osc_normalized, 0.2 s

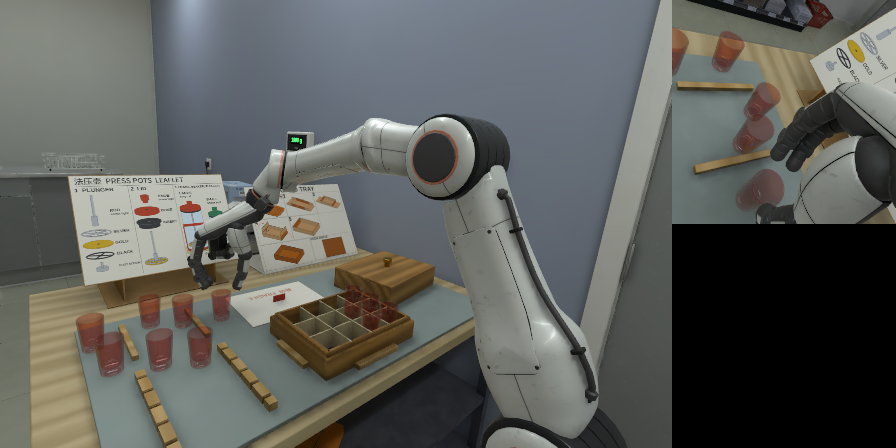R 718 86 955, -1 0 -100, 72 69 -1, 49, tips 21 31 177, 34 102 178, 9 102 178, -14 57 94, -30 56 84. Base. Camera 4 405 1278, 71 -66 -23, -67 -74 6

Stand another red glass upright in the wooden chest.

[0.000, 0.000, -0.040, 0.000, 0.000, 0.000, 0.27, 0.000, 0.000, 0.000, 0.000, 0.000, 0.000, 0.000, 0.000, 0.000, 0.000, 0.000, 0.000, 0.000, 0.000, 0.000, 0.000, 0.000, 0.000]
